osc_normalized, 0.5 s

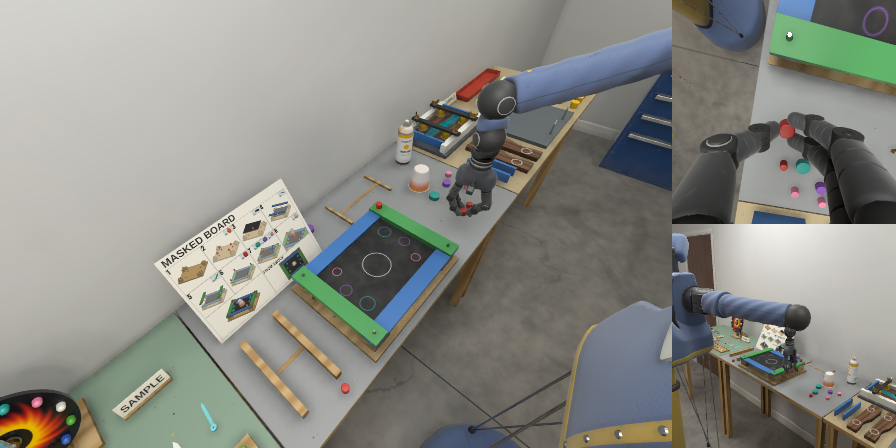R 463 -541 1022, 0 0 -100, 100 0 0, 8, tips 0 -16 176, 15 14 178, -15 15 178. Base. Camera 375 257 1773, 41 -53 -74, -83 -55 -7

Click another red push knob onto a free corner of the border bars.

[-0.013, 0.626, 0.003, 0.000, 0.000, 0.000, 1.00, 0.000, 0.000, 0.000, 0.000, 0.000, 0.000, 0.000, 0.000, 0.000, 0.000, 0.000, 0.000]
